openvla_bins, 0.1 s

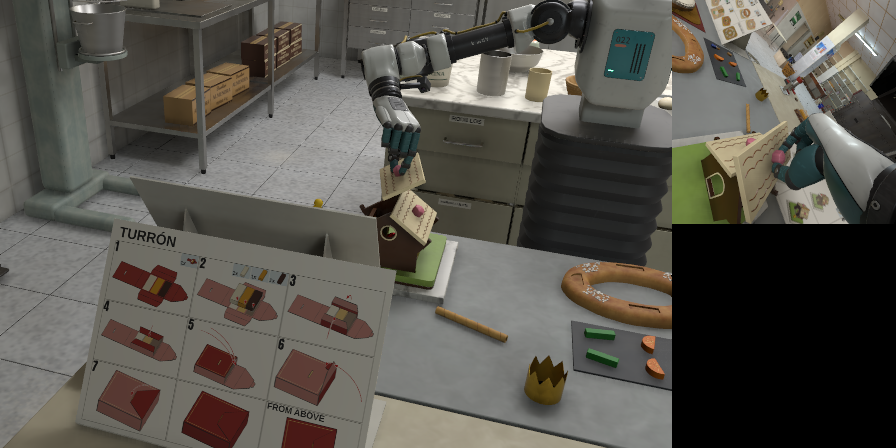R 124 -111 1335, -12 98 17, 43 20 -88, 7, tips 15 30 124, 16 60 125, 7 45 63, -10 43 56, -22 42 51. Base. Camera 730, 5 -89 -46

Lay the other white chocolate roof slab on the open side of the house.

119 133 129 127 141 130 0 128 128 128 128 128 128 128 128 128 128 128 128 128 128 128 128 128 128
